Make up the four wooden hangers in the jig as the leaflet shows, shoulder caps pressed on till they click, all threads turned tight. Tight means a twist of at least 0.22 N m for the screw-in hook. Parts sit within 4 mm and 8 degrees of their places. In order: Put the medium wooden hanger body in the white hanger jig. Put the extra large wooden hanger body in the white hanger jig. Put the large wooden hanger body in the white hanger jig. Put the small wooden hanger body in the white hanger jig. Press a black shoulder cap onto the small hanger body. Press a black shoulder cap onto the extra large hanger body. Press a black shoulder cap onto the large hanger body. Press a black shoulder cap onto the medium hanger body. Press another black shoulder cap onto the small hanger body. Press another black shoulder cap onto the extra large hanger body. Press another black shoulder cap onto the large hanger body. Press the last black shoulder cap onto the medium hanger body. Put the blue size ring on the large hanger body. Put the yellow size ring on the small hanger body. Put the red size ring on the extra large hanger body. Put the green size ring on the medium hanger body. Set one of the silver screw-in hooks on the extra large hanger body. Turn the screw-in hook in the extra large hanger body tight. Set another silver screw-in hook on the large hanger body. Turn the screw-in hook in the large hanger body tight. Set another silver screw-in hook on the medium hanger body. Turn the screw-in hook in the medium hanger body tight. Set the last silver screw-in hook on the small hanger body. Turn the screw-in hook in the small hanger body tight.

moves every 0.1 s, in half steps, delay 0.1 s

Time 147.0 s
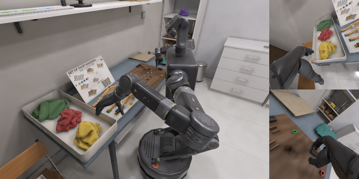C534 R563682638500600500536500593036t515521624i524572625m506572625r490540566l479539559e621606584 L464627385500600500598500482096t515512623i521394624m504394625r487393622l472396602e545594328

R537504515500514500500
R520502508
hold
hold
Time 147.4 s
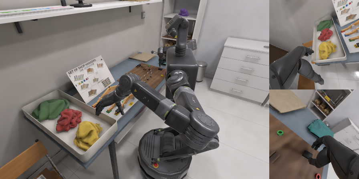C534 R572683642499600499546501589036t515521624i524572625m506572625r490540566l479539559e623605581 L464627385500600500598500482096t515512623i521394624m504394625r487393622l472396602e545594328

hold
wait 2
R496498498
R493496497
hold
